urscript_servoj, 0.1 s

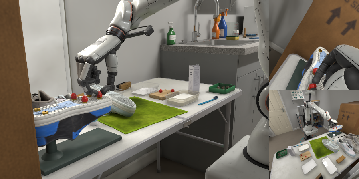R joints -14 6 106 27 75 -114, 500 273 858, -1 11 -99, 6 99 11, 2, tips 23 48 155, 26 81 156, 9 62 98, -14 59 87, -31 57 79. Torso joints 282. Base. Camera -112 767 1072, 66 -71 -24, -74 -67 -3
servoj([-0.2377, 0.0986, 1.8576, 0.4676, 1.3021, -1.9892])
rq_move(251)
set_thumb([0.023, 0.048, 0.155])
set_index([0.026, 0.081, 0.156])
set_middle([0.009, 0.062, 0.098])
set_ring([-0.014, 0.059, 0.087])
set_little([-0.031, 0.057, 0.079])
set_torso([0.282])
set_base([0.000, 0.000, 0.0000])

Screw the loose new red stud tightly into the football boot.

servoj([-0.2788, -0.0575, 2.0351, 0.5785, 0.9489, -1.6207])
rq_move(255)
set_thumb([0.025, 0.052, 0.153])
set_index([0.026, 0.078, 0.155])
set_middle([0.009, 0.062, 0.099])
set_ring([-0.014, 0.058, 0.087])
set_little([-0.030, 0.057, 0.079])
set_base([0.000, 0.000, 0.0002])
